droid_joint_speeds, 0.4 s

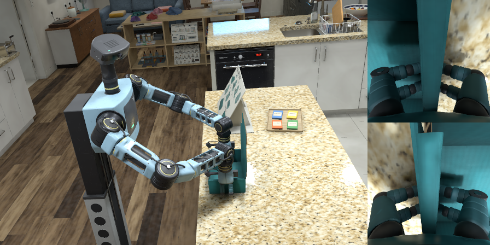R joints 55 24 -71 74 59 -85 -44, 519 -120 913, 0 0 -100, 0 100 0, 4, tips 19 -9 108, 19 11 108, -19 11 107, -19 -9 108. L joints 53 23 -67 74 56 -86 -44, 520 121 913, 0 1 -100, -1 100 1, 4, tips 19 10 108, 19 -10 107, -19 -10 107, -19 10 108. Torso joints 830. Base. Camera 529 -1412 1969, -11 88 -46, 99 7 -10

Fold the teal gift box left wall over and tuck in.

[0.00, 0.00, 0.00, -0.01, 0.00, 0.00, 0.00, 0.71, 0.000, -0.044, 0.006, 0.000, 0.047, 0.010, 0.000, 0.048, 0.010, 0.000, -0.049, 0.005, 0.00, 0.00, 0.00, 0.00, 0.00, 0.00, 0.00, 0.71, 0.000, 0.042, 0.004, 0.000, -0.046, 0.009, 0.000, -0.045, 0.009, 0.000, 0.046, 0.006, 0.000, 0.000, 0.000, 0.000]
